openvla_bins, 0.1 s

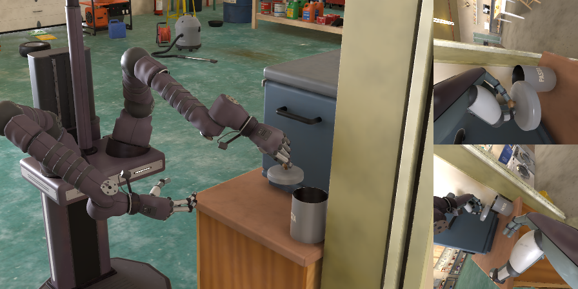R -111 133 1734, 53 -32 79, 81 46 -36, 81, tips 15 -6 140, 23 90 141, 6 90 141, -9 32 70, -23 32 63. L 207 58 1736, 58 56 59, -57 -24 79, 6, tips 15 -26 139, 15 -57 140, 7 -37 65, -9 -37 58, -23 -36 52. Camera 912, 0 -93 -38

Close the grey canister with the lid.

128 128 128 128 128 128 181 128 128 128 128 128 128 128 128 128 128 128 128 128 128 128 137 132 118 129 134 129 0 128 128 128 128 128 128 128 128 128 128 128 128 128 128 128
